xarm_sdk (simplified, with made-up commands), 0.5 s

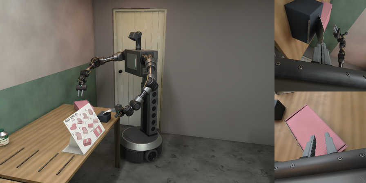R 705 -112 151, 37 64 -67, 86 -51 -2, 25. L 548 359 112, 31 -92 -22, 16 -18 97, 0. Base. Camera 1276 1989 816, -50 -82 -28, -85 52 1
right.set_servo_cartesian([704.7, -111.9, 151.0, -178.4, -47.7, 58.0])
right.set_gripper_position(190)
left.set_servo_cartesian([548.1, 359.3, 112.1, 103.1, 5.5, 19.8])
left.set_gripper_position(2)
base.move(0.0, 0.0, 0.0)

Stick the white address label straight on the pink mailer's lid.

right.set_servo_cartesian([705.2, -111.8, 150.3, -178.4, -47.6, 58.0])
left.set_servo_cartesian([570.0, 275.7, 134.9, 102.8, 5.5, 28.9])
left.set_gripper_position(1)
base.move(0.1, 0.0, 0.0)
